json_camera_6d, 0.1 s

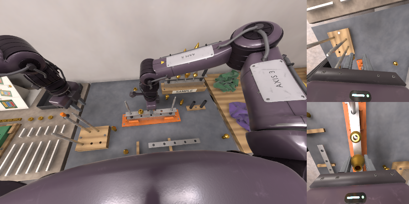R -14 42 611, 0 56 83, -11 -82 56, 38. L -362 21 509, 0 55 84, 19 -82 54, 27. Base. Camera 1518, 0 -55 -83
{"right": {"position": [-0.014, 0.042, 0.611], "rotation": [-0.994, 0.086, -0.061, -0.106, -0.825, 0.555], "gripper": 0.038}, "left": {"position": [-0.362, 0.021, 0.509], "rotation": [-0.983, -0.154, 0.104, 0.185, -0.823, 0.537], "gripper": 0.027}, "base": [0.000, 0.000, 0.000]}

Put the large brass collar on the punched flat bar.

{"right": {"position": [-0.013, 0.047, 0.620], "rotation": [-0.994, 0.083, -0.065, -0.105, -0.823, 0.558], "gripper": 0.028}, "left": {"position": [-0.362, 0.021, 0.509], "rotation": [-0.983, -0.154, 0.104, 0.185, -0.823, 0.537], "gripper": 0.027}, "base": [0.000, 0.000, 0.000]}
